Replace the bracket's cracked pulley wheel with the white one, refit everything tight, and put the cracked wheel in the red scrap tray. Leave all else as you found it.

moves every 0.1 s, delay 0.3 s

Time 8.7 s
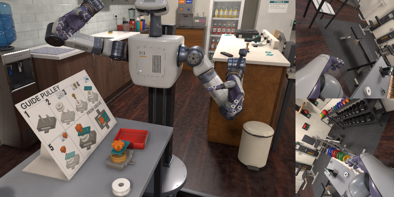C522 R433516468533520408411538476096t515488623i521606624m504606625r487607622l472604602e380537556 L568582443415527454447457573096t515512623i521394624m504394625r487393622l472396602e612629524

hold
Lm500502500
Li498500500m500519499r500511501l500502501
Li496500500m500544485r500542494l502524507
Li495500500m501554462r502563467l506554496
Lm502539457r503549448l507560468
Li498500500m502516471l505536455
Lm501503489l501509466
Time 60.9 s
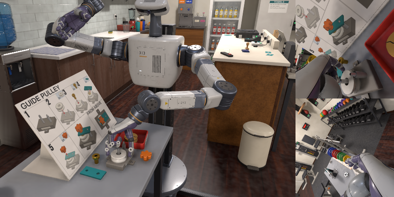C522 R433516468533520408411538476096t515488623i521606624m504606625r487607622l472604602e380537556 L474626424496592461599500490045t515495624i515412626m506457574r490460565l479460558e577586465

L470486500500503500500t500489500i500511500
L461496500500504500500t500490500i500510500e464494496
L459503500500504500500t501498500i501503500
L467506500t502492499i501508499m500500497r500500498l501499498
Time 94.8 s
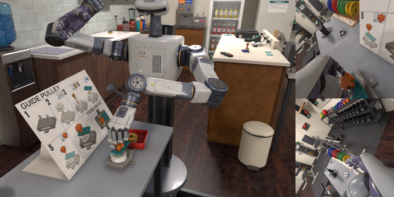C522 R433516468533520408411538476096t515488623i521606624m504606625r487607622l472604602e380537556 L474616424500600500546500589021t515478625i514428626m506456574r490459566l479461560e566582463

L499499500500539500500m500500497l501499498
L499499501500534500500m500500497r500500497l501500498
L498500502500531501500m500500497l500500498
L499499503500529501500m500500497r500499497l500500498
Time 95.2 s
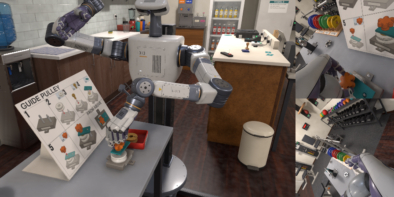C522 R433516468533520408411538476096t515488623i521606624m504606625r487607622l472604602e380537556 L474616423500600500579500561017t518475624i516430625m506456570r490460562l479461557e571583463

L499499503500526500500
L498500504500520500500t496467488i502533487m500500497r500499498l500499498
L500499501500497500500
Lt492467487m500499498r500499498l500499498
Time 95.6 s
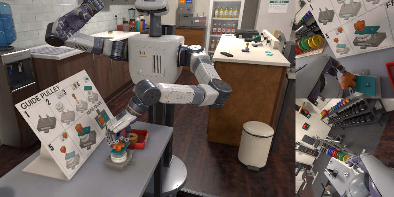C522 R433516468533520408411538477096t515488623i521606624m504606625r487607622l472604602e380537556 L474616423499600499598501521017t520475624i518430625m506456566r490459559l479460554e570583463

hold
hold
hold
L500499502
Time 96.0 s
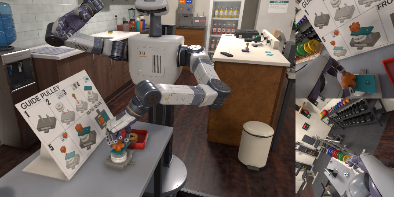C522 R433516468533520408411538476096t515488623i521606624m504606625r487607622l472604602e380537556 L474616423499600499599501516017t520475624i517430625m506456563r490458557l478459552e569583463

L499499503500501499500t497475492i503526491r500499500
Lt498491498i501509498
Lt500501500i500499500r500501500
Lt500503500i500497500r500501500
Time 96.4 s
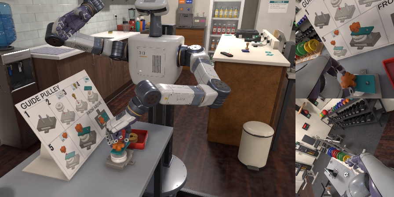C522 R433516468533520408411538477096t515488623i521606624m504606625r487607622l472604602e380537556 L474616423499600499599501516017t520475624i516430625m506455563r490458556l478459551e569583463

Lt501504500i501496500
Lt498512500i501490500m500501505r500501504l500500503
Lt497511500i500489500m500502507r500501503l500501503
Lt496506500i499496500m500501507r500501507l501502506
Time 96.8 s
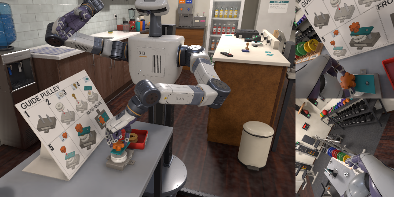C522 R433516468533520408411538477096t515488623i521606624m504606625r487607622l472604602e380537556 L474616423500600499599500516022t520478625i516427626m506455563r490458556l478459551e569583463

Lt497500500m500500506
Li499503500l500500503
L500500500500497500500t499498500i499500500m500500503r499500503l500500503
L500500500500480500500t500493499i500505499m500500501r499500502l500500501
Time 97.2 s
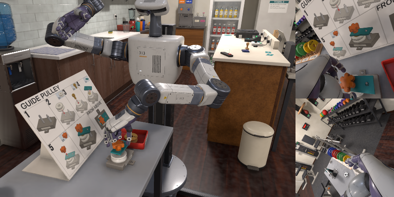C522 R433516468533520408411538477096t515488623i521606624m504606625r487607622l472604602e380537556 L474616424500600500599500515037t517488625i516417626m506457570r491460560l478460555e568583463

L501501500500463500500t499500500i500501500m500500501l500500501
L500500501500454501500t500493499i501508499m500500499r500500499
L499500501500453501500t500502500i500499500m500499500r500500501
L499500500500452500500
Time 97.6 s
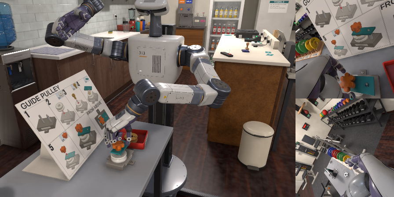C522 R433516468533520408411538477096t515488623i521606624m504606625r487607622l472604602e380537556 L474616423501600500597499526032t515485624i515420625m506457574r490460565l479461559e570583463

L500499499500455500500i499497500m500500501r500500501
L500499500500471500500e483495498
hold
hold
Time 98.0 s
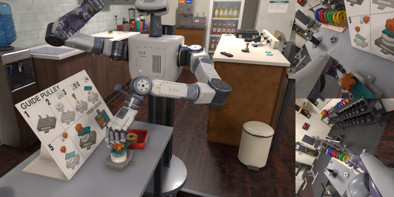C522 R433516468533520408411538477096t515488623i521606624m504606625r487607622l472604602e380537556 L474616424500600500559500581030t515484624i515422625m506456574r490460566l478461559e569583463

hold
L499500500500501500500t500493500i500506500
L499500500500502500500t500487500i500512500
Li500512500
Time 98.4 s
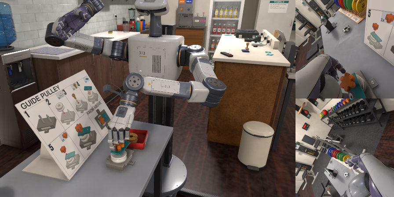C522 R433516468533520408411538477096t515488623i521606624m504606625r487607622l472604602e380537556 L474616424500600500536500593032t515485624i515420625m506457574r490460566l478461559e565582463

L501500500500503500500t500499500i501502500
L501501500500511500500t500489497i502511497m500500498r500500498l501500499
L500501500500521500500t501476493i504524493m500500497r500500497l501500497
L500500500500527500500t501468489i505532489m500500497r500500497
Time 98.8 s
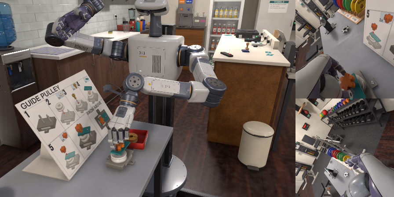C522 R433516468533520408411538476096t515488623i521606624m504606625r487607622l472604602e380537556 L474616424500600500538500593022t515479625i514427626m507457574r490460566l478461559e565582463

L499500500500528500500m500500497r500500497l501500497
L498500501500528500500t494468489i506534488m500500497r500500497
L498500502500528501500t490468489m500500497r500500497l500500498
L497500503500522501500t488468489m500500497r500500497l500500498
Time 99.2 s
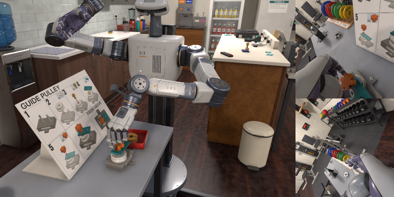C522 R433516468533520408411538476096t515488623i521606624m504606625r487607622l472604602e380537556 L475616423500600500560500580021t522477624i514427625m507457571r490460564l479460557e569582463

L499500501500492500500t486468489m500500497l500500498
Lm500500497r500499497l500499498
Lt485468488m500500497l500499498
hold
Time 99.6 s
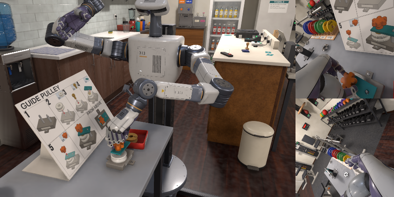C522 R433516468533520408411538477096t515488623i521606624m504606625r487607622l472604602e380537556 L475616423500600499583500555020t527476624i514427625m507456568r490460560l479460554e572582464

hold
L498500501500496500500t495482495i502520495m500499500
L498501501501491500500t499498500i500502500m500500501
L497501502501489500500t501502500i500498500
